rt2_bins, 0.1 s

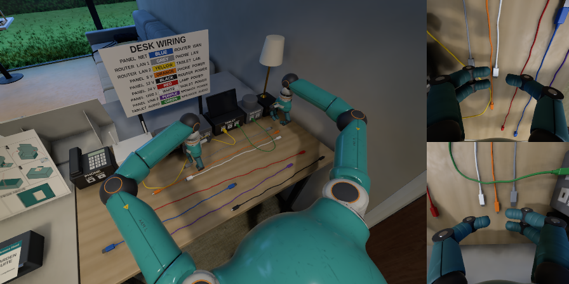R 574 -469 86, -1 0 -100, 100 0 -1, 23, tips 0 -21 129, 12 19 131, -12 20 130. L 532 42 92, 0 -1 -100, -100 -2 0, 23, tips 0 21 129, 12 -19 131, -12 -19 130. Base. Camera 52 211 754, 61 -33 -72, -49 -87 -1

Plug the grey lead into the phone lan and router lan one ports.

0 132 131 124 128 128 128 209 128 128 128 128 128 128 128 128 128 138 129 127 128 128 129 208 128 128 128 128 128 128 128 128 128 128 128 128
